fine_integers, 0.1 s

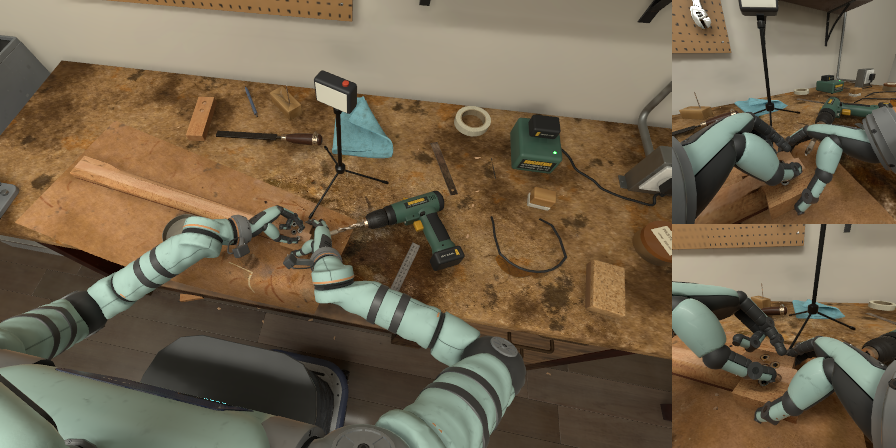R 423 -39 24, 17 69 -71, 97 -23 1, 67, tips 12 -1 105, 18 79 106, 3 79 106. L 417 -35 65, -2 -71 -71, -97 17 -15, 10, tips 13 -23 104, 13 -55 105, 6 -36 62. Base. Camera 119 -211 750, 44 12 -89, 20 -98 -4
42325,-3931,2391,-19831,-15818,-8278,6708,1192,-86,10473,1799,7865,10558,272,7900,10568,41730,-3454,6503,15591,-19838,8033,1011,1265,-2311,10417,1300,-5533,10546,560,-3631,6202,0,0,0

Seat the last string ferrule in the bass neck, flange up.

42284,-3988,2483,-19844,-15805,-8276,5182,1543,2615,10438,1769,5967,10556,314,7006,10476,41695,-3507,6762,15030,-21681,7607,1048,1308,-2261,10494,1310,-5596,10538,555,-3580,6165,-5,-13,-1
